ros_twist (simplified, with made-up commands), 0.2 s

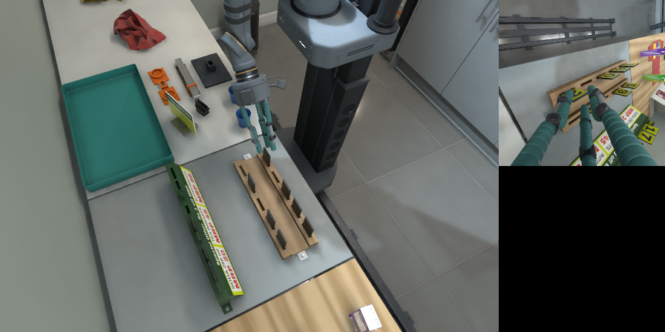R 356 283 940, 0 64 -77, -50 67 55, 32. Camera 632 765 1722, -22 -48 -85, -91 42 0

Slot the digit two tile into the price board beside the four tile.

twist: {linear: {x: -0.003, y: 0.047, z: -0.081}, angular: {x: 0.00, y: 0.00, z: 0.00}}
gripper: {position: 0.032}
